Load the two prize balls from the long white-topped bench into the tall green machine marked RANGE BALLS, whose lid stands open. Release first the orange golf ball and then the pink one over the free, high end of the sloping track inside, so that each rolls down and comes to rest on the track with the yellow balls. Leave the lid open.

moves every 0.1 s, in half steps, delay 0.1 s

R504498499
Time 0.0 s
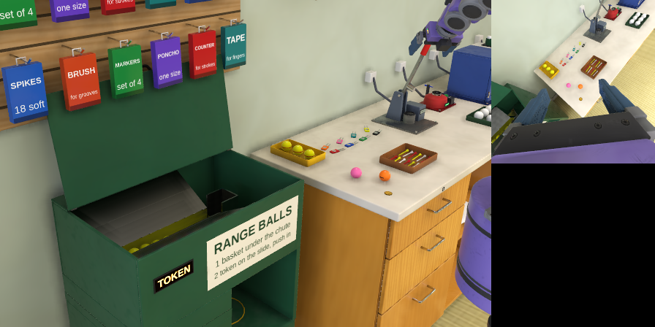C525 R635600683489566574599505509094e669531590

R503510503500496500500
R504530509500490500496
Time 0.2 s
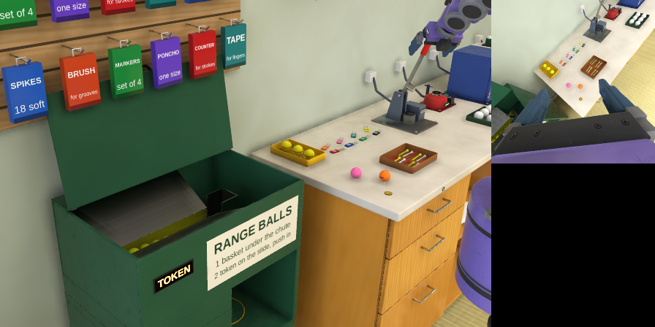C525 R635601683489566574599505511094e669531590

R505556519500482500500
R506578526502476499497
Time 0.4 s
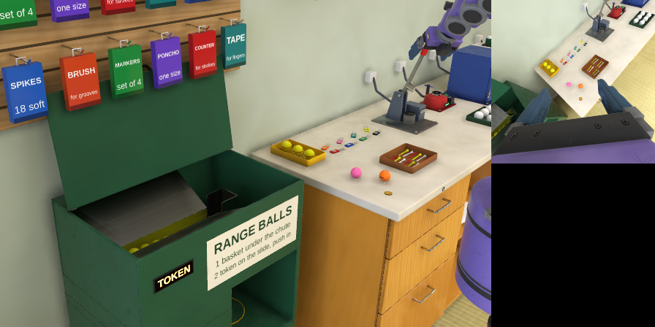C525 R635607685484566573598505517090e668533594

R507594529502472499500
R506600532500470500500
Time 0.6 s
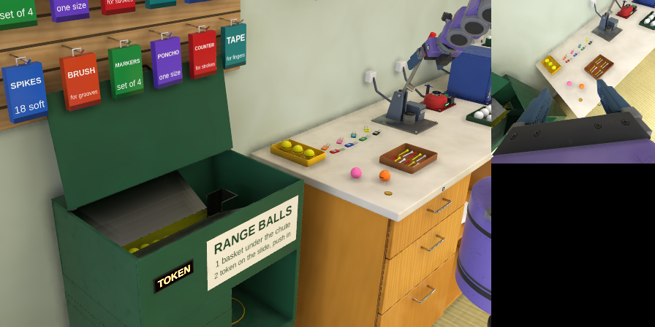C525 R635618689478566572596504527087e666538600

R507600534500472500500
R508602531501472502496e466562586
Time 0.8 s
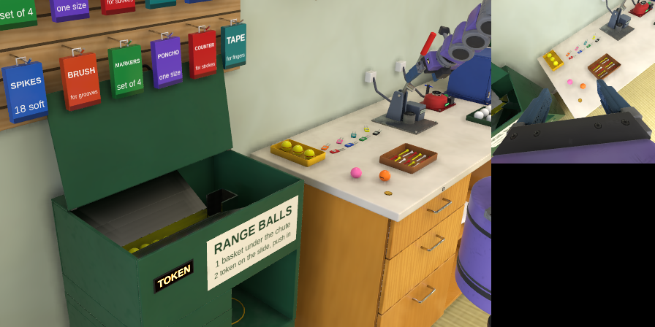C525 R635629693471566569593503537087e662543609

R510602531501472502500
R510600531501472502500
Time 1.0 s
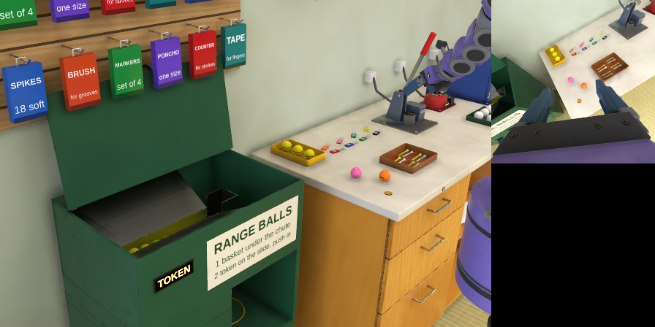C525 R636643698462566565588503548083e658551619

R510600531502474499500
R508600533502474499497e484594594
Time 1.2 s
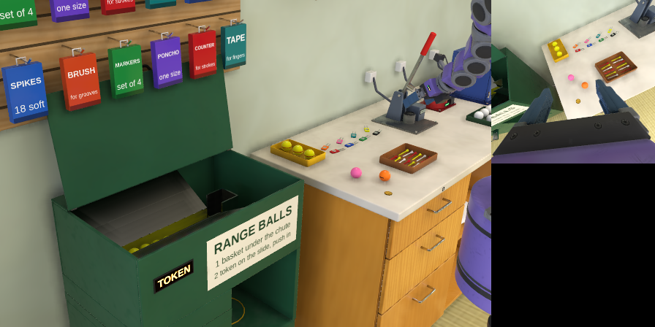C525 R636652700458567562584502554083e654561629

R508600531502474499500e502594595
R510600532503476501500
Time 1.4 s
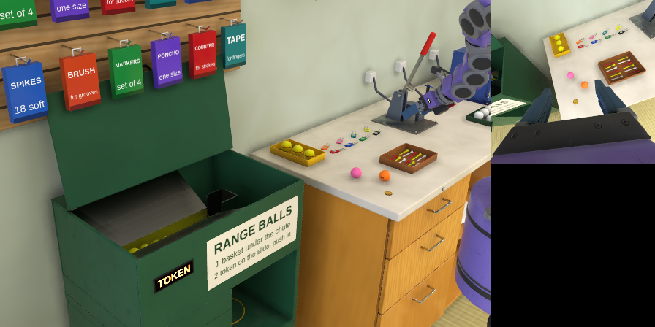C525 R637663704453567557578502562080e654571639

R510600531503478501500
R510600532502478499500e524598581
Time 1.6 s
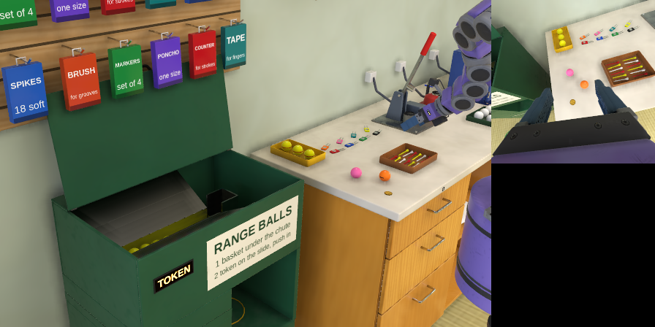C525 R637678709447567552571501570080e655582648

R510602531500478500500
R510602532500480500500
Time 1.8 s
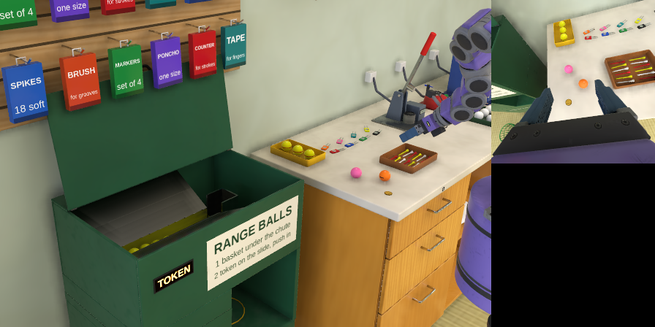C525 R638686712444567549567501575080e659592656

R510600531502482499500
R509592529502484499500e558586557
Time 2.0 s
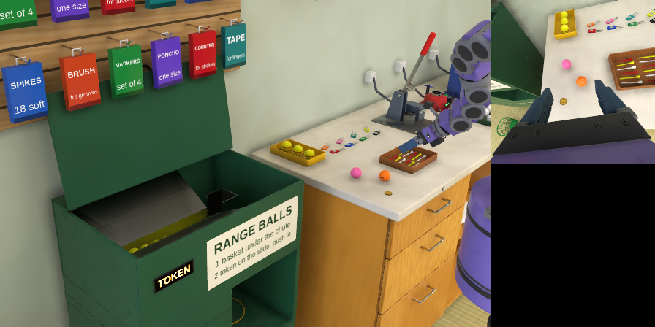C525 R638698716441567544561501579080e664602663

R509578522502486499500e561570547
R508558516502490499500
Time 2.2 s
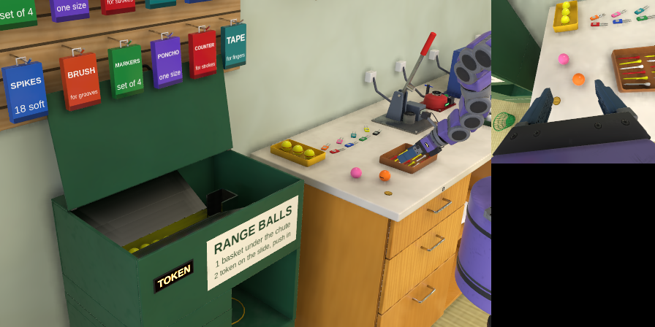C525 R639708719438567541555501583080e671610669

R504532511502494499500
R503512501502498499500
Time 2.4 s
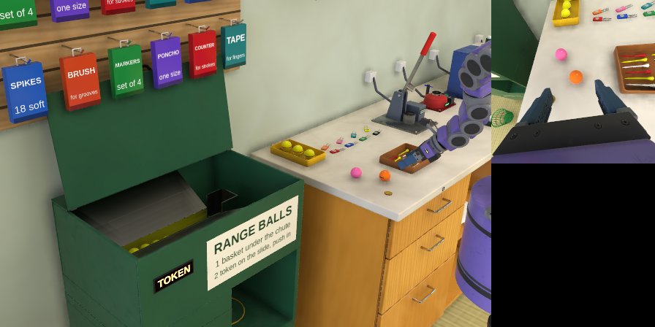C525 R640712720437567540554501584080e674614671

hold
hold
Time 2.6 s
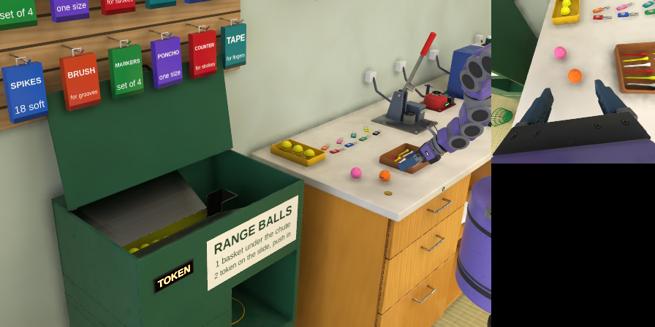C525 R640711720437567540554500584080e674614671

hold
hold
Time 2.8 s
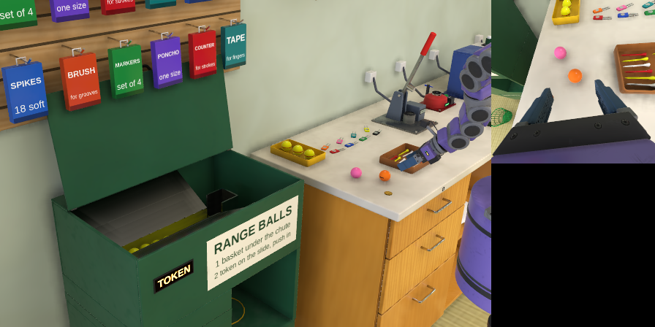C525 R640711720438567540554500584080e674614671

hold
R499496496
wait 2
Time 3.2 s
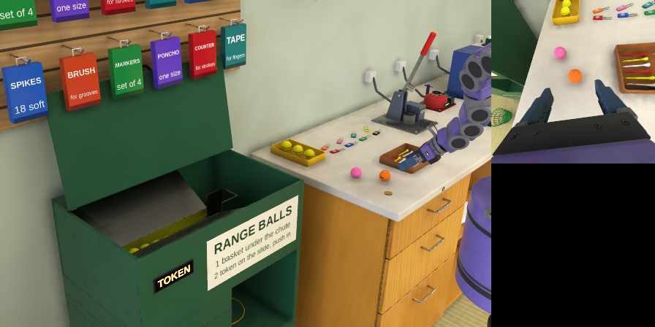C525 R640711720438567540554500584080e674614671

R497500499
R486512508
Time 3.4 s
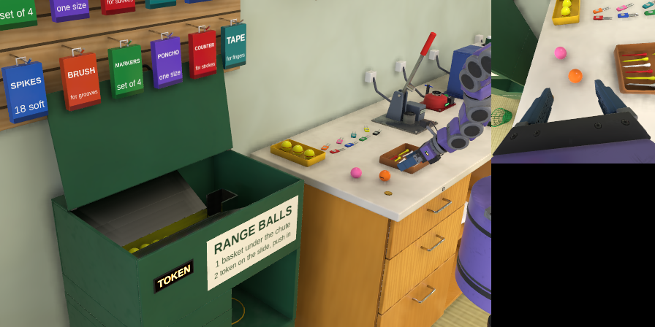C525 R639711720438567540554500584080e674614671

R471526520
R458540529
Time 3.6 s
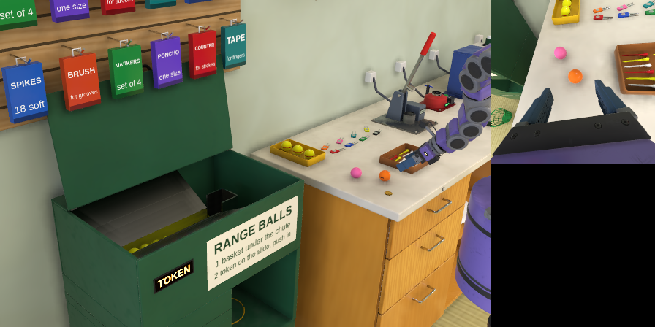C525 R637713722438567540554500584080e674617672

R450552532500502500500
R456548530
